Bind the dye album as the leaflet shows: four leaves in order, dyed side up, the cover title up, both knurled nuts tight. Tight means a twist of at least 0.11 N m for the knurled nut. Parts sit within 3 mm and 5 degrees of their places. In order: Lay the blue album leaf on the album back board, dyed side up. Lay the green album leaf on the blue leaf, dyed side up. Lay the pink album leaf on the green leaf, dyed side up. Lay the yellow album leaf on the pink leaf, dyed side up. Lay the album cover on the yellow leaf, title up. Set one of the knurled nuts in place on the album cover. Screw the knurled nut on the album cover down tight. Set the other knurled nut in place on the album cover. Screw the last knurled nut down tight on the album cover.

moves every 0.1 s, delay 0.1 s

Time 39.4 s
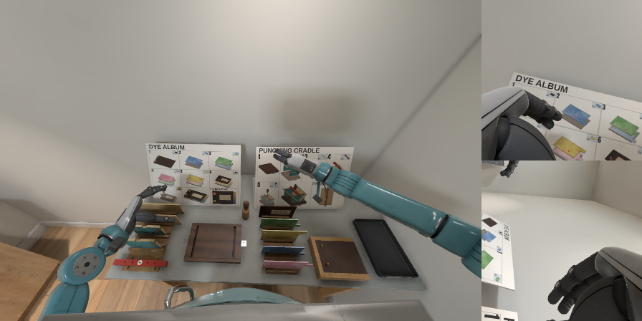C546 R538608357462541583423436496018t515530624i524564626m506563625e617583265 L441622315571551549544521413096t515512623i521394624m504394625e423611199

R508502500485518515500 L505502499e500499498
R508500496485517514500 L504502499500500502500e495498497
R508499492485516513500 L504502498500500503500e497498497
R508499487484515512500 L504501498500500503500e502500497
R509498484483514512500 L505501498500499502500e504500498
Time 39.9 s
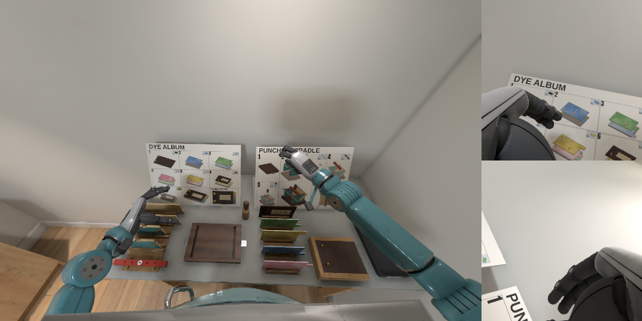C546 R543610355476557579447424538018t515530624i524564626m506563625e607603249 L443623315568555549544524413096t515512623i521394624m504394625e424611198

R511498478481515513500 L505502499500499502500
R512499473478515514500e457523468 L504502499500500502500
R514502469478513515500e467514472 L504501498500500502500e499499498
R515504468478510516500e481507475 L504501498500500503500e498498497
R516508466479508517500e494500475 L505501499501499503500e499499498
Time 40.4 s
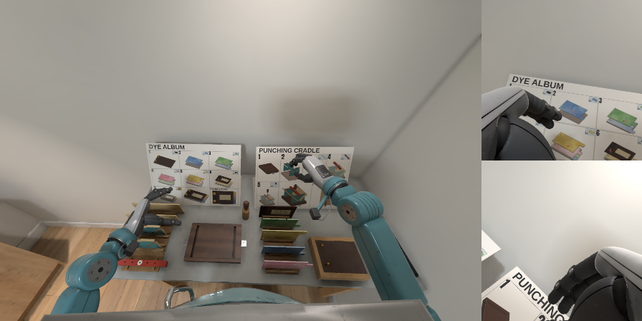C546 R550611341475577559480437575018t515530624i524564626m506563625e587615232 L445624314565557550544525414096t515512623i521394624m504394625e425611197

R517512465481505518500e505496473 L505502499501499502500e500499498
R518516464482503518500e514490469 L505502498500500502500e501499498
R519519463483501519500e521484466 L504501498500500503500e501499498
R520524461483498521500e526478463 L505501499e501499498
R522528458484496523500e528473462 L505502499500499502500e501500499
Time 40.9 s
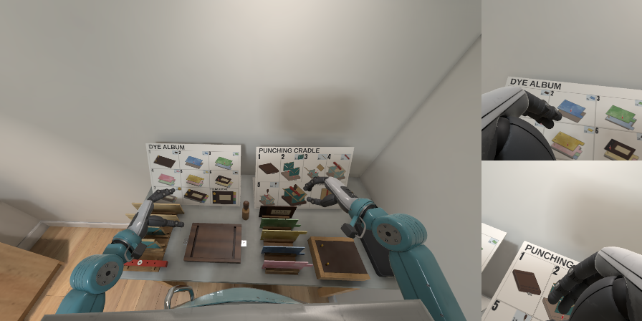C546 R559621318447580530503467594018t515530624i524564626m506563625e593609212 L448625313562560551543528414096t515512623i521394624m504394625e425610196

R524530456484496524500e523472465 L505502498500499503500e502500498
R524531455484496524500e513477471 L504501498e502500498
R524531454484496525500e503486479 L504501499500500502500e502500499
R522529457485496523500 L504501499500500502500e502500499
R513517473491498515500 L503501499e501500499
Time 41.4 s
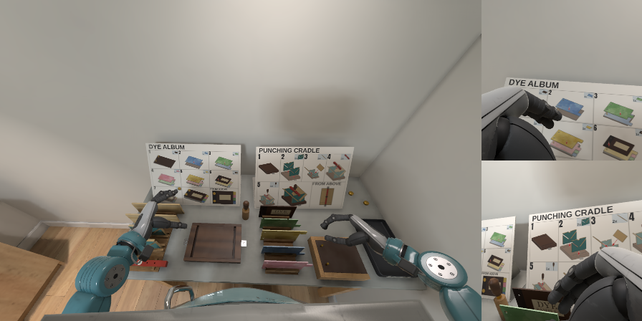C546 R570635295418557507504494600018t515530624i524564626m506563625e599600199 L450626312559562551543530415096t515512623i521394624m504394625e426610195

R504506491 L501500500500500501500
R499501500499499501500
hold
R499502500
R494511501
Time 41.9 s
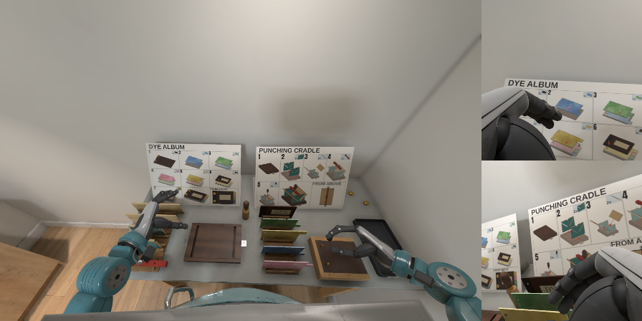C546 R572637290414550503503500600018t515530624i524564626m506563625e599599197 L450626312558563551542530415096t515512623i521394624m504394625e427610195

R487522503
R484528504
R485529504500499500500
R485528503
R486526502
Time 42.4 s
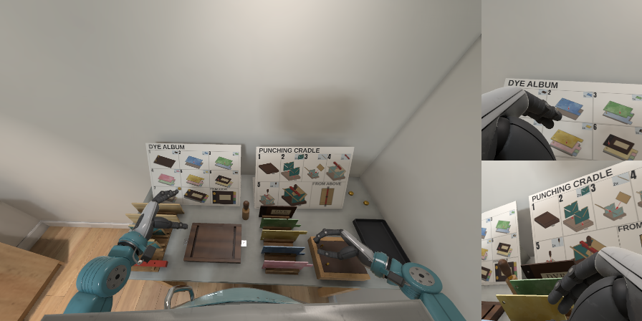C546 R565650292413550502502500600018t515530624i524564626m506563625e594604201 L450626312558563551542530415096t515512623i521394624m504394625e427610195

R491516501
R497506501
hold
hold
hold
hold
